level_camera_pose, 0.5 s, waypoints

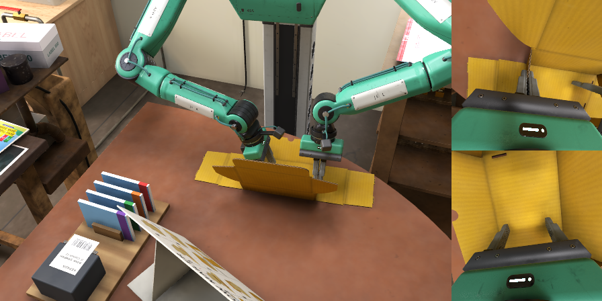R 62 994 1007, 34 94 -9, -26 0 -97, 79. L 192 949 915, -9 95 -31, -96 0 28, 3. Base. Camera 1011, -5 67 74, 100 7 0
R515748502534594491474500403079 L548737479491595469404500528003 B500500500

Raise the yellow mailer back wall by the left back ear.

R515752502533594491473500404080 L550744483485583446404501528000
